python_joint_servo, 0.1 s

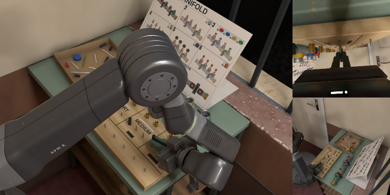R joints 46 66 71 56 86 39, 489 -233 62, 34 83 -44, -92 38 0, 9. Torso joints 471. Base. Camera -67 -443 855, 63 29 -72, 47 -88 7
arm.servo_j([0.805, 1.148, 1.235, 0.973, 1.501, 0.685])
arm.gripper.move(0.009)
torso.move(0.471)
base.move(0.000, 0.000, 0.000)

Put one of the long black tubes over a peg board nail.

arm.servo_j([0.805, 1.169, 1.229, 0.974, 1.493, 0.674])
arm.gripper.move(0.000)
